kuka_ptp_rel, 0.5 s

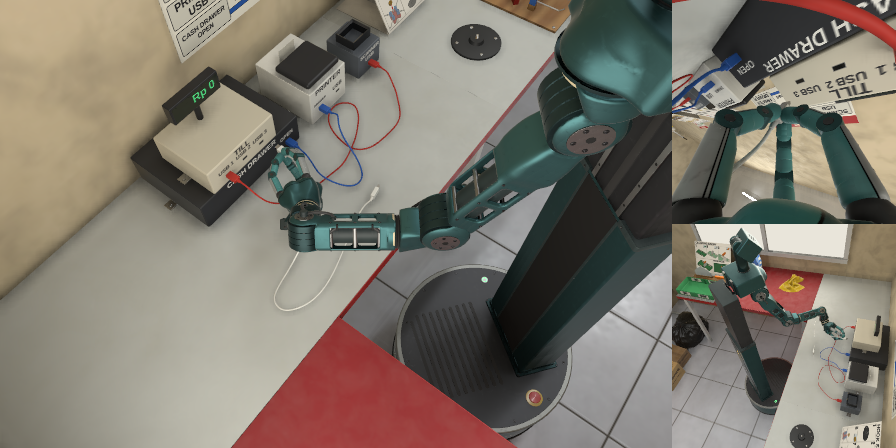R joints 15 20 70 -55 -87 55, 478 -340 915, 15 -99 1, 45 7 89, 3, tips 0 -12 152, 4 2 150, -11 6 152. Torso joints 689. Base. Camera 514 425 1918, -9 -49 -87, -97 24 -3

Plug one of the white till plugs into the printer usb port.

PTP_REL {A1 1.04, A2 2.02, A3 -3.86, A4 -0.63, A5 1.95, A6 -1.32}
GRIP(0.0)
